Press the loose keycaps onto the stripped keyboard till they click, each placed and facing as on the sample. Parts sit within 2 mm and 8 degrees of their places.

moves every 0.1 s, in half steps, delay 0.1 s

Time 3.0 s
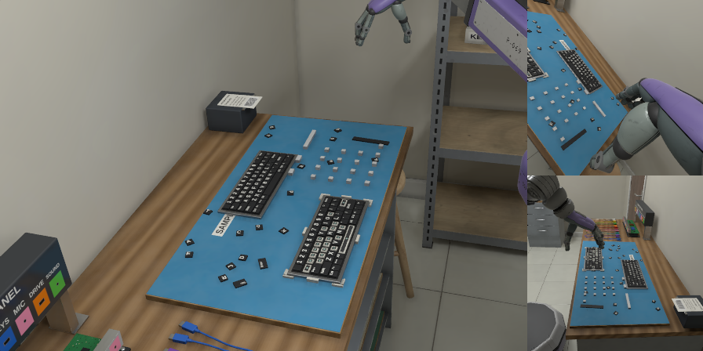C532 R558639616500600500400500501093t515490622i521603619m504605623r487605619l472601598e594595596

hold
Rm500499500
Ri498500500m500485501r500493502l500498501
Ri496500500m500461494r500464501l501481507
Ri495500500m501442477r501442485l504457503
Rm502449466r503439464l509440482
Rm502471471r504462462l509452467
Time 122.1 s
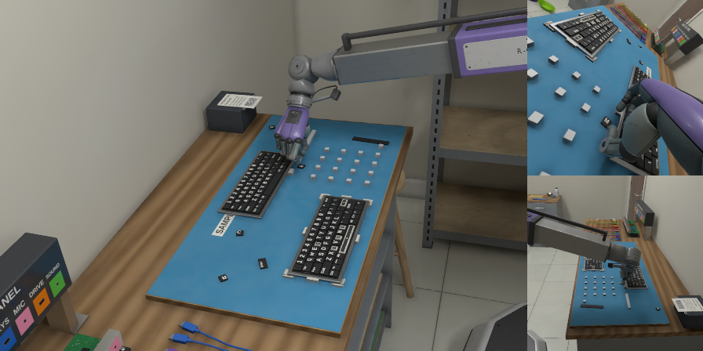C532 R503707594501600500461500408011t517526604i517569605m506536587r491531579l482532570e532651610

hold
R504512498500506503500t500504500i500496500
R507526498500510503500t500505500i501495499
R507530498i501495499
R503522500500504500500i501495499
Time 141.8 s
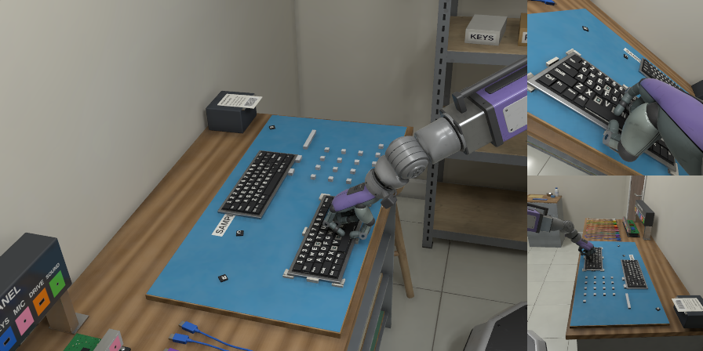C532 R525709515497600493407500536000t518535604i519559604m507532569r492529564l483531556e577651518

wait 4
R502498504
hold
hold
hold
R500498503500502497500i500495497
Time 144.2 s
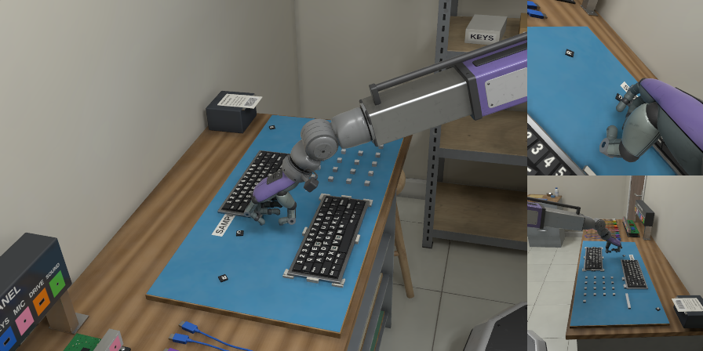C532 R482705526501600499400501508011t517526604i517569606m506536586r491531578l482532569e537648529

R423506521502486501500
R445508515500490503500
R471506508500494503500
R490502503
hold
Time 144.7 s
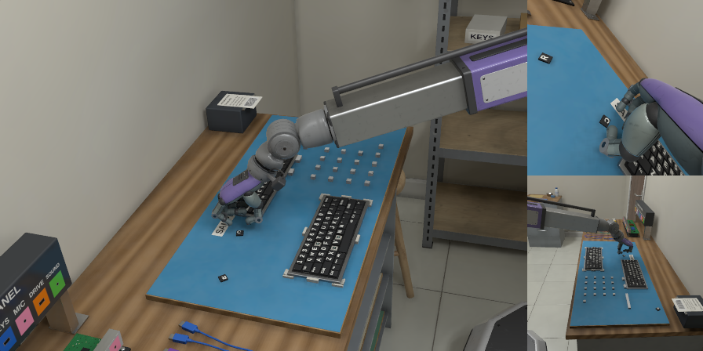C532 R467707529500600500400500499011t517526604i517569606m506536586r492531578l482532570e519651535

R502498501
hold
R503506500500502500500t500504500i500496499
R502520497500506500500t500505500i501495499
R504528495500506500500i501495499
R502526497i501495500
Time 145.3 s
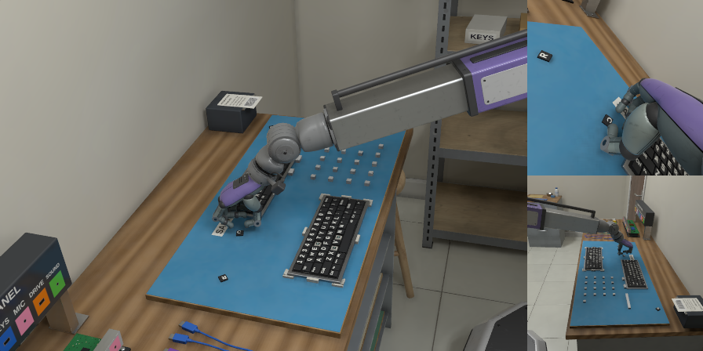C532 R467710529500600500400500501006t517530604i518566605m506536586r492531578l482532570e519652534

R503516500t500502500i500495500
R502506501i500495499
Rt500503500i500495499
Rt500503500i501495499
Rt500499500i500499500
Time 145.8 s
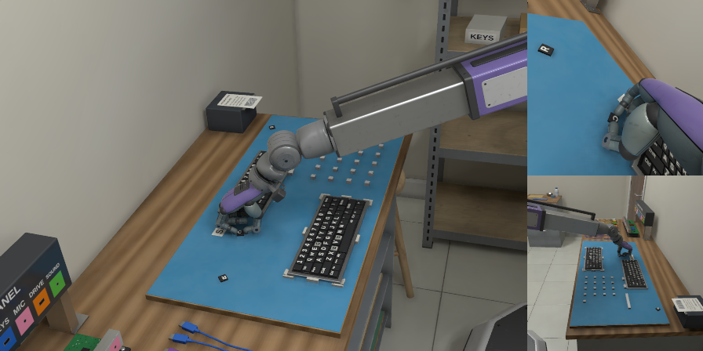C532 R467713529500600500400500502000t517533604i519559604m506536587r492531578l482532570e519656533

Rt501502498i501498499m500500499r500500498l501500500
Rt501503497i501498498m500498496r500499496l501499496
Ri500498499
R502496501t500504498i500496498m500498496r500499496l501499496
R500488500t500505498i501495498m500498496r500499496l501499496
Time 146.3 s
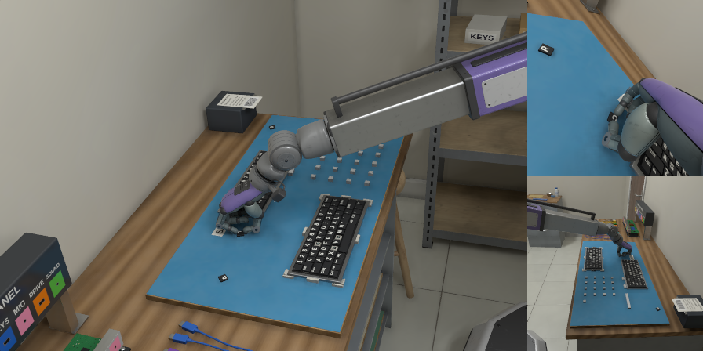C532 R467713529500600500400500502000t518534604i519559603m506534583r492531575l482531566e519656533

R502480501m500498496r500499496
R502472501i501494497m500499496r500499496l501500496
R502474501m501499496r500499496l501500496
R502484501m501499496r500499496l501500496
Rm500499496r500499496l501500497
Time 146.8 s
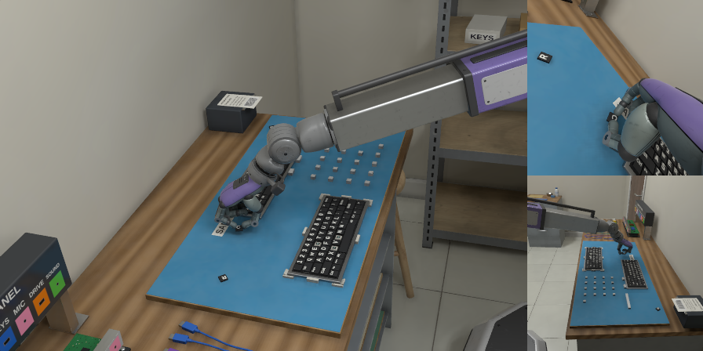C532 R467708529500600500400500502000t518535605i519559604m507532577r492529569l483531560e519652533

Rm500499496r500500496l500500498
hold
R506496499m500500497r500500497l500500499
R519486495499488502500
R538476487497474500500m500501498r500500497
R568478474496452499500
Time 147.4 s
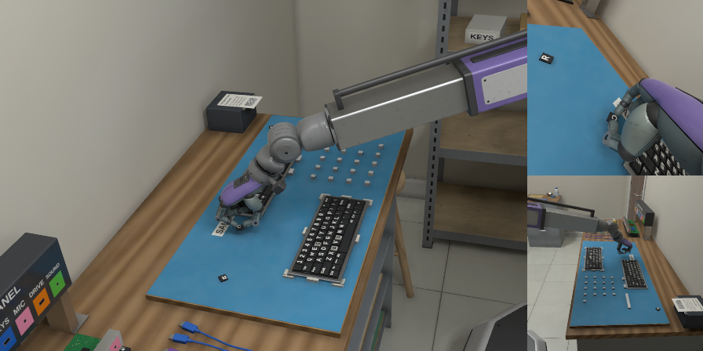C532 R468708528500600500400500499000t518535605i519559604m507531572r492528565l483531557e520651533

R592488463496434499500
R609496458494422498500
R616498456492418497500
R617498454494416495500
R617500454494416495500
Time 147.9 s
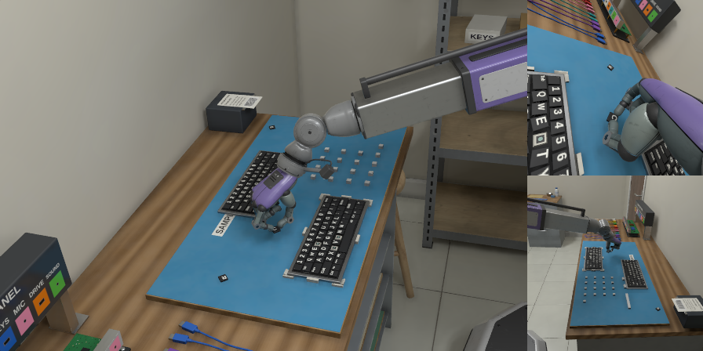C532 R489705519502600497414500449000t518535605i519559604m507532570r492529564l483531556e535649539

R606504458494422495500
R591508464495434494500
R569512473496450495500
R552512479496462495500
R529514489498478496500
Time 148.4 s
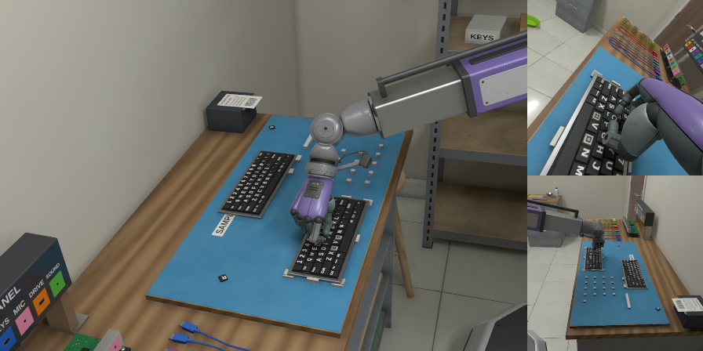C532 R513707509507600497457500410000t518535605i519559604m507532570r492529564l483531556e542650539

R511512496
R503510500
R502506501
hold
hold
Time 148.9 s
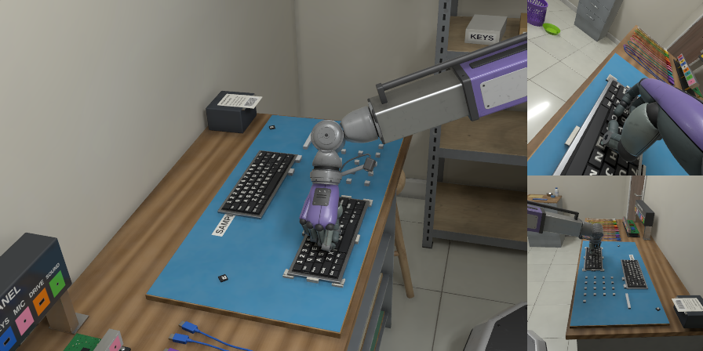C532 R516710508509600497466500406000t518535605i519559604m507532570r492529564l483531556e542653538

hold
R502500501501500498500t499502498i500497499r500500499
R502500501504500498500t499500500i500499500r500500501
R502500501t500499500i500501500r499500500
Rr500500499
R502496501t501498500i500502500r500500499
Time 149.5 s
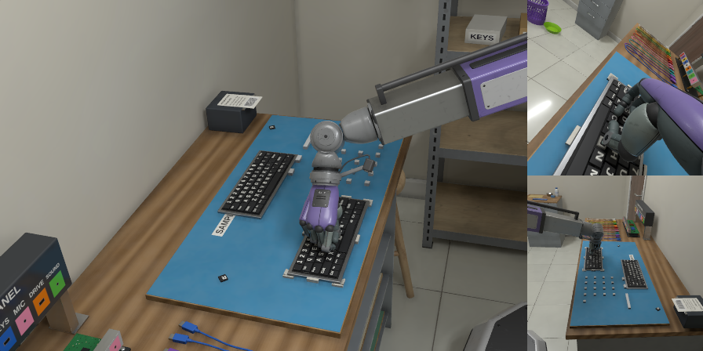C532 R516710508510600498466502406000t518534605i519559604m507532570r492528565l483531556e542653537

R499492502t500496500i499505501m500500505r500500503l500500502
R482480496499508502500t500493499i499508501m500502511r500499506l500500509
R461470492500516503500t499493501i499508501m499502511r499502509l500500507
R425474482502530504500t499496499m499503509l499501509
R398484474502542504500m500501503r499501504
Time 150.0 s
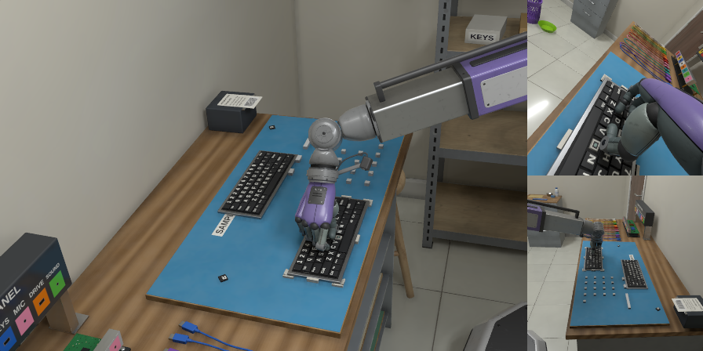C532 R513707507509600498461502408008t518527604i518567605m507533580r492528571l483530563e540650536

R378494468502550507500t500500499m500501503r500501503l500501505
R367496465502556507500m500501503r500501503
R365498466504556508500l500501502
R366498464504556508500m500501502l500501502
R379500467504550508500
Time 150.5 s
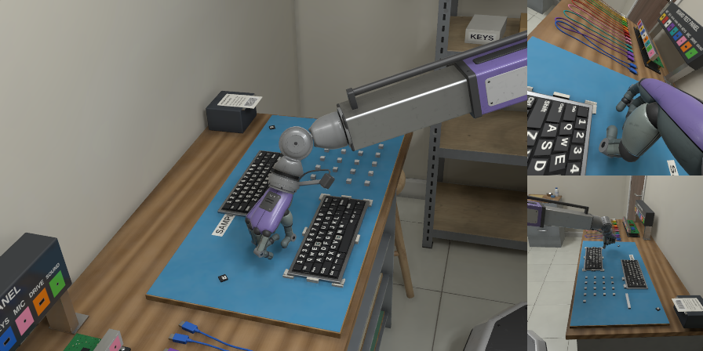C532 R484705500505600498428502431011t518526604i518570606m506535586r491531578l482532569e523649526

R398502471502542507500
R420506479502534507500
R444508484504524505500
R471506492502514504500
hold
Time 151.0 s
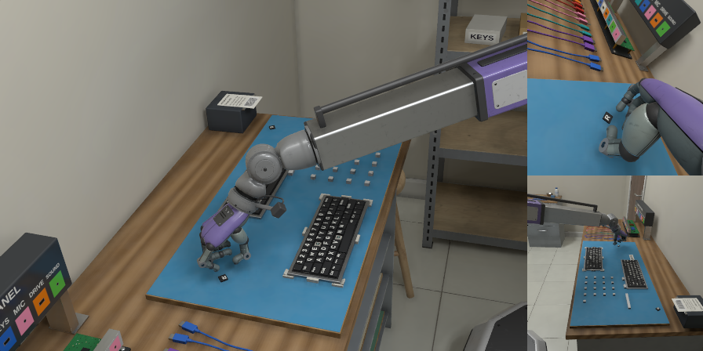C532 R460707493501600500409500458012t518526604i518570606m506536586r491531578l482532570e508651513

hold
hold
hold
R503514500t500502500i500498499
R502528497t500505500i500495499
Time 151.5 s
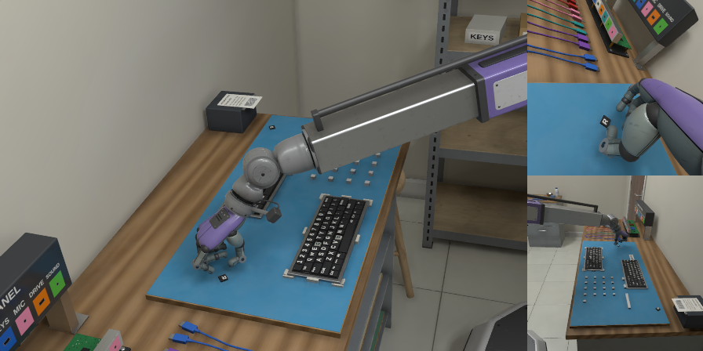C532 R459707493500600500408500460012t518526604i518570606m506536586r491531578l482532570e507651512

R502530497
R503520500i501495500
R502510501500502500500t500502500i501496500
Ri501495499
Rt500502500i500495499
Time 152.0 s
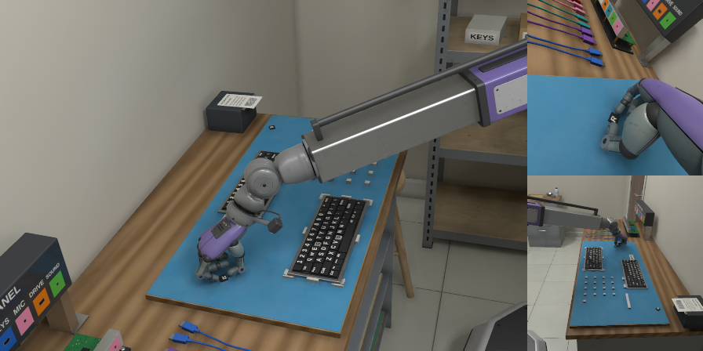C532 R459713492500600500408500460003t518531604i518563605m507536586r491531578l482532570e507656511

R503500502t500503500i500496499
Rt500504500i501496499
Rt500500499i500499500
Rt500502499i500497499m500500498r500500497l501500499
R502498501t500502498i500497498m500498496r500499496l501499496
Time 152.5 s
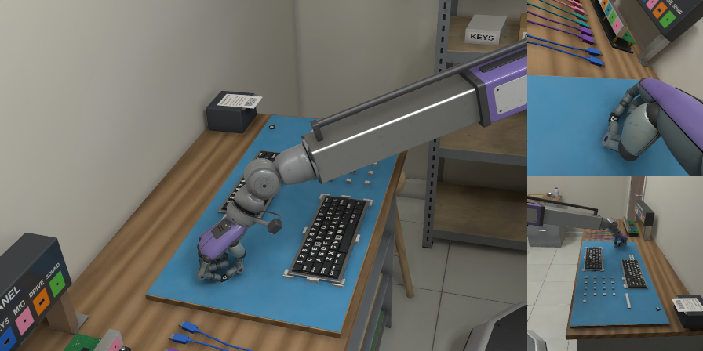C532 R459713492500600500408500461000t518533604i519559604m506536586r491531578l482532570e507656511

R502490501t501504498i501496498m500498496r500499496l502499496
R502484501m500498496r500499496l501499496
R502474501t500504498i501495498m500498496r500499496l501500496
R503470502m500499496r500499496l501500496
R503478502m500499496r500499496l501500496
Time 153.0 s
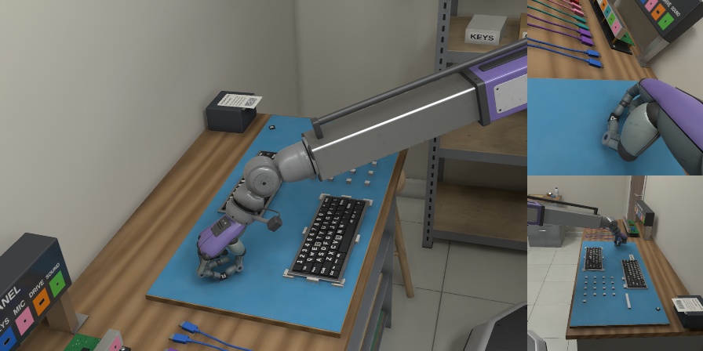C532 R459711492500600500408500461000t519535604i519559604m507533581r492530573l483531564e507655511

Rm500499496r500499496l501500496
R500496503m500499496r500499496
Rm500499496r500499496l500500497
R502496501m500499496r500500496
hold
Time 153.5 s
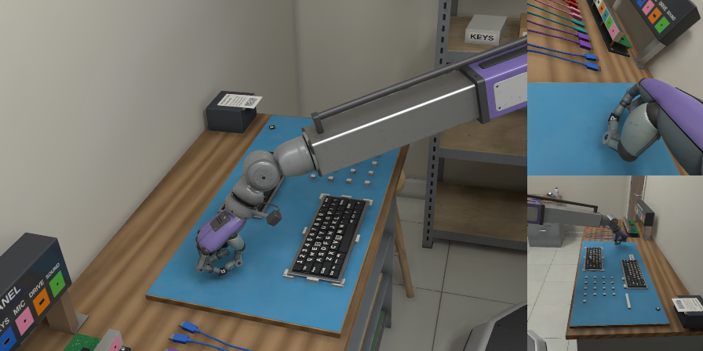C532 R459708492500600500408500461000t518535604i519559604m507532575r492528568l483531558e508652511

Rm500500497r500500497
hold
hold
R514488505500516500500
R527480511498534499500
R546480516497556500500
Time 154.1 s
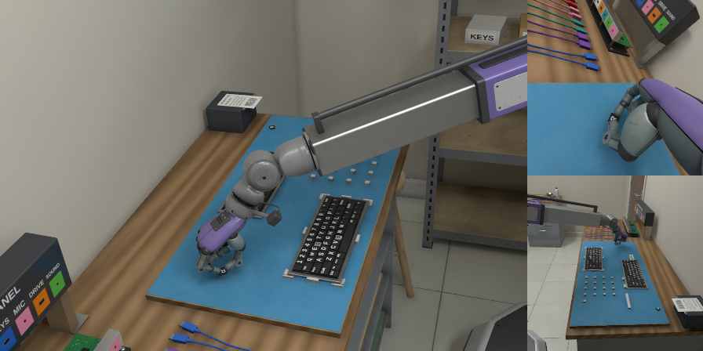C532 R460708492500600500407500463000t518535604i519559604m507532571r492528565l483531557e509652511

R558486523497574500500
R568492527497586500500
R569496528497592500500
R570498527497594500500
R572498528499596502500
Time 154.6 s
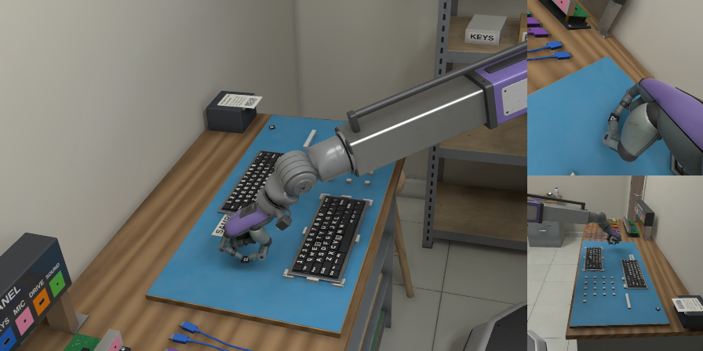C532 R473705497499600497403500523000t518535604i519559604m507532571r492528565l483531557e525649503

R572496528499594502500
R571496530499594502500
R572498528499596502500
R570498527499594502500
R572500525499594502500
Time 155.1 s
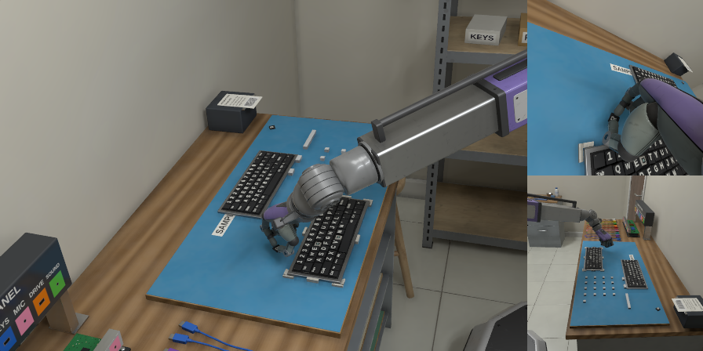C532 R490705504494600496448500586000t518535604i519559604m507532571r492528565l483531557e534649492

R570500527502592501500
R564506525502586501500
R555510520500574500500
R543510516500558500500
R531508512500542497500
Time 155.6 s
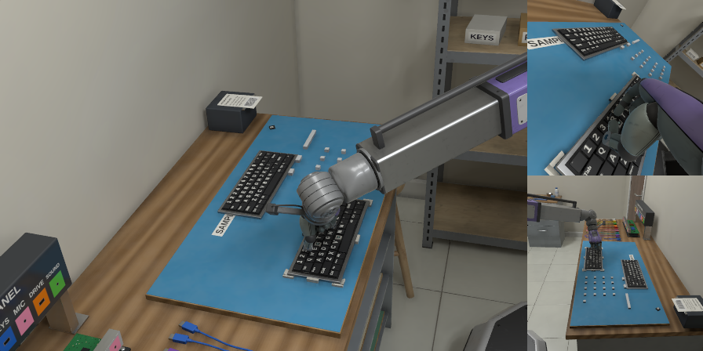C532 R506706510490599502518500598000t518535604i519559604m507532571r492528565l483531557e532651490

R518510506500524497500
R506512505
R503510502
R502506501
R502502501
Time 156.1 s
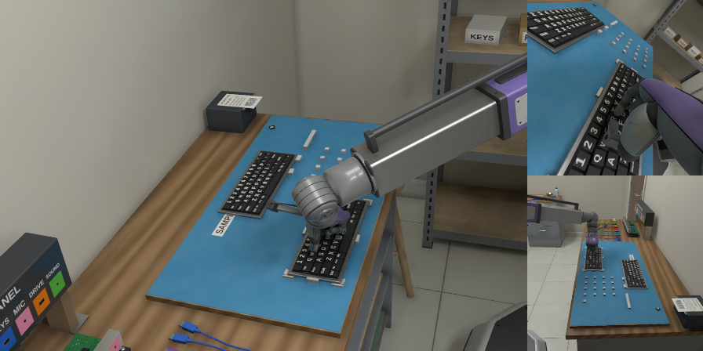C532 R510709511491600504537500593000t518535604i519559604m507532571r492528565l483531557e530653491

hold
hold
hold
hold
hold
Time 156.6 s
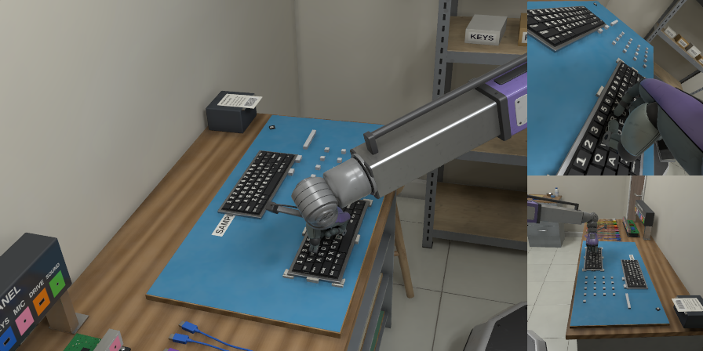C532 R510710511491600504537500593000t518535604i519559604m507532571r492528565l483531557e530654491

R502498504
hold
hold
hold
R500498503499498502500t499502498i501495497m500501499
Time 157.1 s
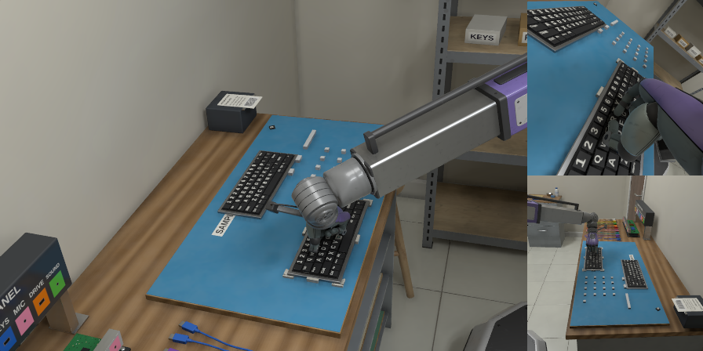C532 R510710511491600504537500593000t518535604i519559604m507532571r492528565l483531557e530654491

R500496503496498502500t499501499i500498499m500500499r500500499
R500496503496498502500t500499500i500501500m500500501r500501500
Rm500500501r499500500
R502496501t500498500i500501500r500500499
R502492504t500497500i499504501m500501506r500500503l500500502
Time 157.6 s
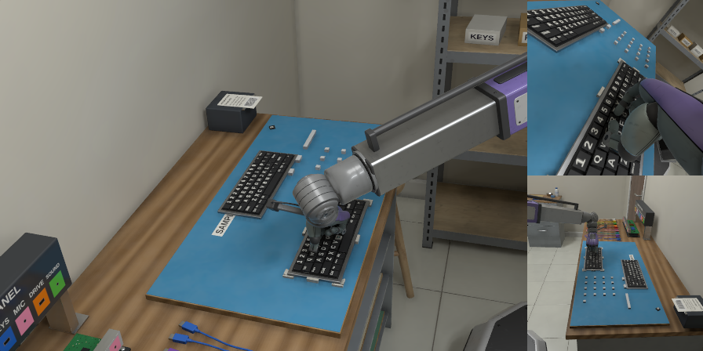C532 R509709511490600502535502593000t518534604i519560604m507532571r492529565l483531557e531653492

R498482522500496500500t500494500i499507501m500502509r500501506l500500509
R494474546500494500500t499493500i498508501m500501506l500500507
R490476581500490497500i499506500m499503509l500500506
R485486607500486497500m499502507r500501503l500501506
R480494626500482497500i500501500m500502507r500501503
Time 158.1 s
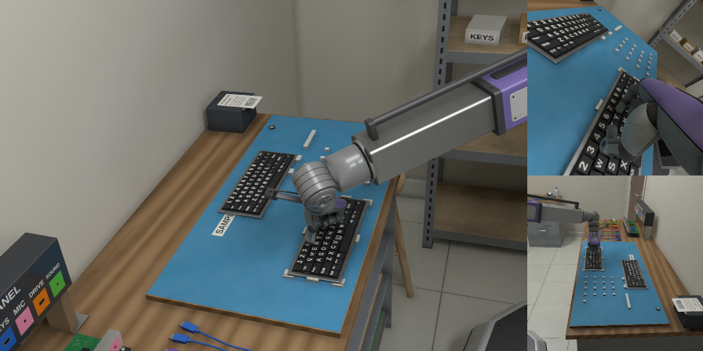C532 R508706519491600501532502595009t517527604i517568605m507534580r492529572l483531564e531650499

R480496634500482500500r500501503l500502505
R480496636501482498500m500501502r499501503l500501502
R481498638501482498500l500501502
R480498639501480498500l500501502
R479498641501480498500
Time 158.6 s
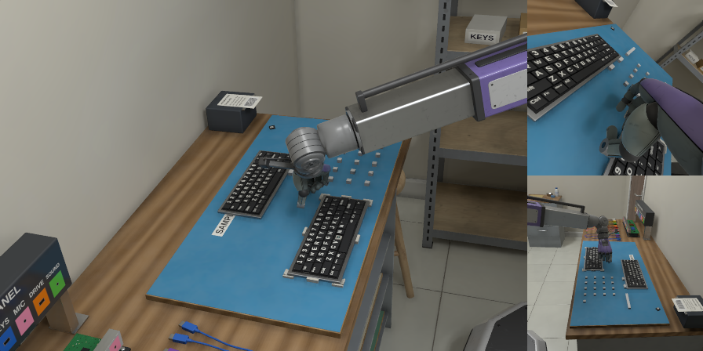C532 R503705551494600499518502598012t517526604i517570605m506536586r491531577l482532569e529649526

R479498638501480498500
R477498640501482498500
R479498638503482500500
R480498639503482500500
R480498639501480498500
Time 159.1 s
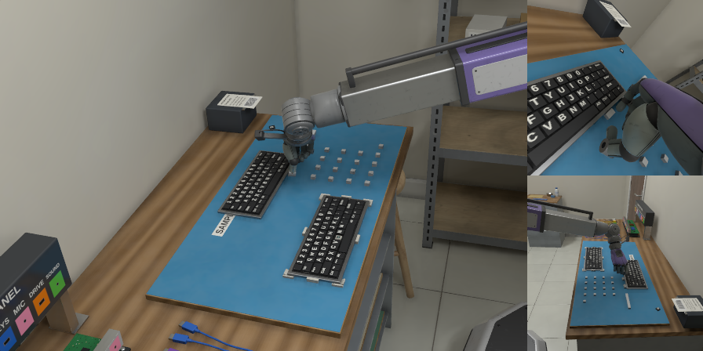C532 R498705584496600499501501600012t517526604i517570605m506536587r491531578l482532570e527649555

R479498638501480498500
R477498640503480500500
R478498635503482500500
R480498636503482500500
R480498634501482498500
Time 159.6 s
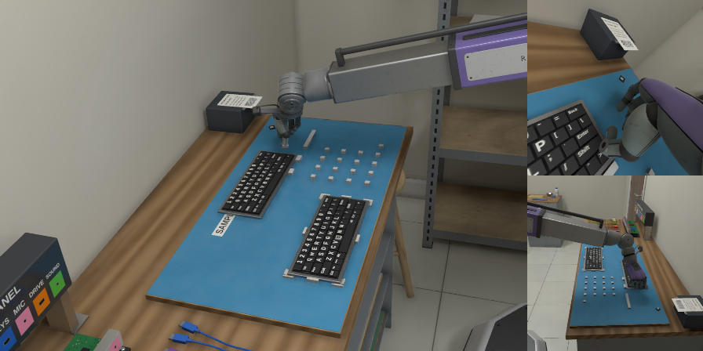C532 R492705618498600499485501599012t517526604i517570605m506536587r491531578l482532570e525649585

R481500622501484498500
R483504606503486500500
R489508580503490500500
R493510558503492500500
R497506530
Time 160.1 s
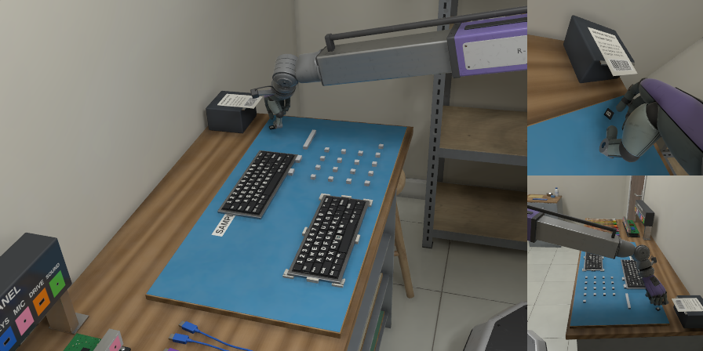C532 R488706645500600500473500596012t517526604i517570605m506536587r491531578l482532570e522650610

hold
hold
hold
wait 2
R500498497
R501498496
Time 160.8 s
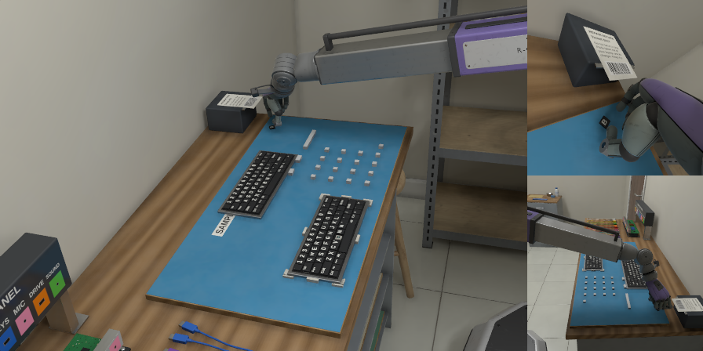C532 R487707649500600500471500596012t517526604i517570605m506536587r491531578l482532570e521651613

hold
hold
hold
R500512500500510500500t500504500i500496500
R498526499500520500500t500505500i500495500
R498530499i500495499
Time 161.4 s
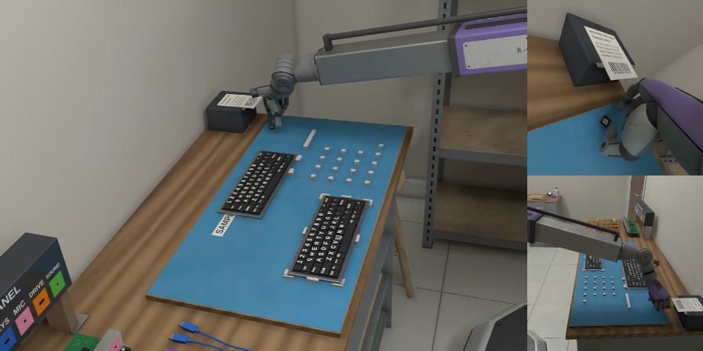C532 R487708649500600500473500596011t517526604i517569605m506536587r491531578l482532570e521652613

R501522498500508500500t500503500i501495499
R503510500i501495499
Ri501495499
Rt500502499i500495499
Rt500503499i500496499
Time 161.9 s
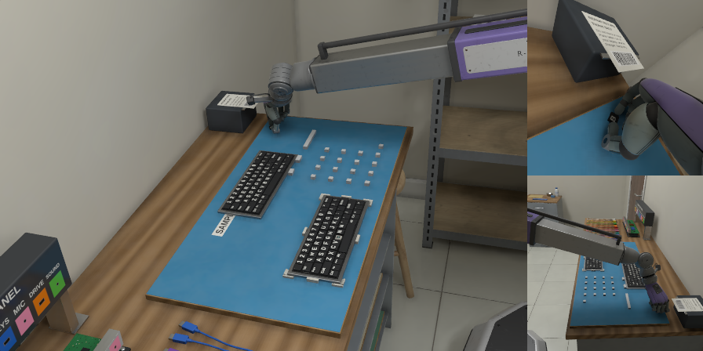C532 R487713649500600500480500598002t517532604i519561604m506536587r491531578l482532570e518656612

R500498500t500504500i500496499
Rt500501499i500498499
Rt501503498i501497498m500499496r500499496l501499497
Rm500498496
R503492500t501505498i501495498m500498496r500499496l502499496
